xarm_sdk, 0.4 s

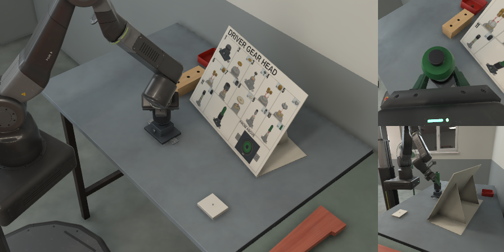R 444 -247 889, 51 37 -78, 60 -80 0, 58. Base. Camera -607 -1080 2022, 61 42 -67, 57 -82 0
arm.set_servo_cartesian([443.6, -247.4, 888.8, 179.6, -38.9, 37.0])
arm.set_gripper_position(445)
base.move(0.0, 0.0, 0.0)

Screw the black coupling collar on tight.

arm.set_servo_cartesian([443.3, -248.7, 889.1, 179.7, -38.9, 34.4])
arm.set_gripper_position(621)
